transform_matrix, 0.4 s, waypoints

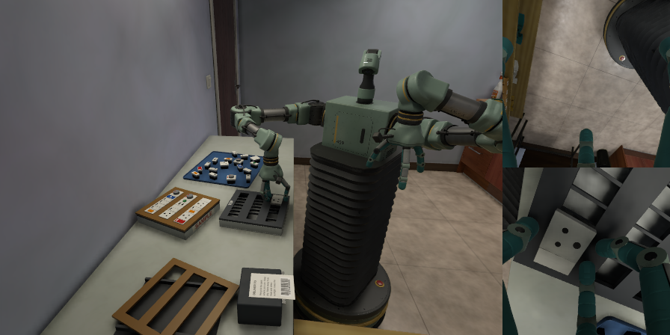R 441 -138 64, 1 4 -100, 52 -85 -3, 48, tips 0 -59 147, 15 11 146, -15 10 145. L 356 280 295, 0 0 -100, 0 -100 0, 142, tips 0 82 147, 71 -41 147, -71 -41 147. Base. Camera 1165 514 658, -62 -66 -43, -72 69 -1
right matrix: 0.852 0.523 0.007 0.441 0.522 -0.852 0.043 -0.138 0.028 -0.033 -0.999 0.064; gripper: 0.048; thumb: 0.000 -0.059 0.147; index: 0.015 0.011 0.146; middle: -0.015 0.010 0.145
left matrix: 1.000 0.000 -0.002 0.356 0.000 -1.000 -0.001 0.280 -0.002 0.001 -1.000 0.295; gripper: 0.142; thumb: 0.000 0.082 0.147; index: 0.071 -0.041 0.147; middle: -0.071 -0.041 0.147
base: 0.000 0.000 0.000

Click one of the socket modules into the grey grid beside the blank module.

right matrix: 0.847 0.531 0.000 0.434 0.531 -0.847 0.004 -0.125 0.003 -0.003 -1.000 0.074; gripper: 0.041; thumb: 0.000 -0.058 0.147; index: 0.012 0.007 0.147; middle: -0.012 0.008 0.146
left matrix: 1.000 0.000 -0.001 0.356 0.000 -1.000 -0.001 0.280 -0.001 0.001 -1.000 0.295
base: 0.000 0.000 0.001
